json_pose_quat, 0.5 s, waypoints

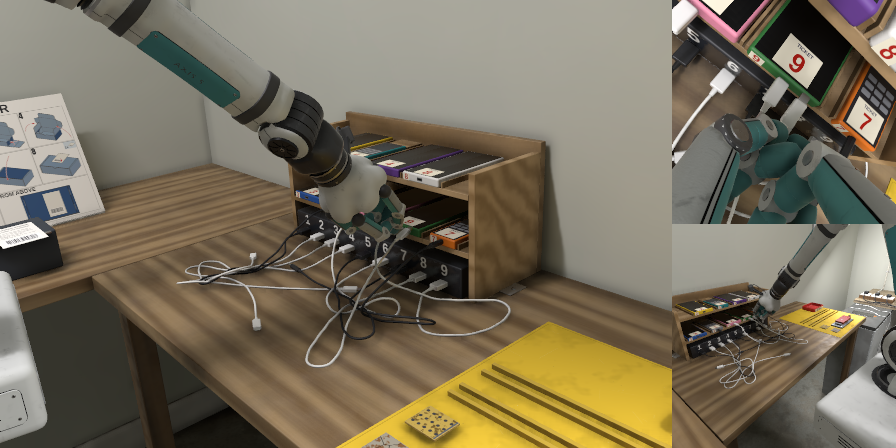R 681 -4 106, 64 14 -75, 0 -98 -18, 4, tips 0 -9 146, -21 7 89, 4 6 145, 13 2 114, 9 -8 116. Base. Camera 165 -793 459, 45 83 -34, 86 -50 -7
{"arm": {"position": [0.681, -0.004, 0.106], "rotation": [0.087, -0.936, 0.033, -0.341], "gripper": 0.004, "thumb": [0.000, -0.009, 0.146], "index": [-0.021, 0.007, 0.089], "middle": [0.004, 0.006, 0.145], "ring": [0.013, 0.002, 0.114], "little": [0.009, -0.008, 0.116]}, "base": [0.000, 0.000, 0.000]}

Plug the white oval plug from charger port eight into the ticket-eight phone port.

{"arm": {"rotation": [0.087, -0.935, 0.034, -0.342], "gripper": 0.026, "thumb": [0.000, -0.030, 0.148], "index": [-0.020, 0.007, 0.093], "middle": [0.010, 0.014, 0.146], "ring": [0.010, -0.013, 0.100], "little": [0.015, 0.005, 0.100]}}
